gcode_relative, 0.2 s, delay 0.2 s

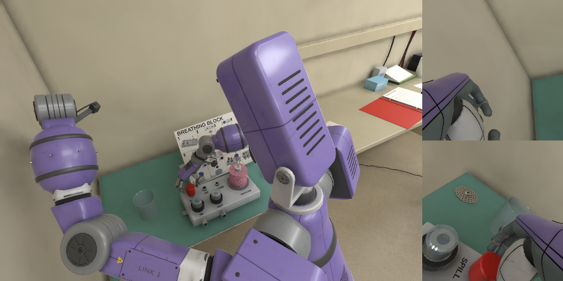R 481 -145 104, 0 -1 -100, 54 84 -1, 49, tips 15 15 125, 24 79 126, 6 79 125, -10 40 66. L 598 175 485, 0 0 -100, -100 1 0, 12, tips 17 -28 106, 17 -66 108, 6 -43 74, -10 -41 66. Base. Camera -41 357 910, 48 -63 -61, -82 -56 -7

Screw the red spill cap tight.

T1 G91 G1 X-0.4 Y-0.3 Z-0.2 A-0.1 B0.1 C21.0 S49.0
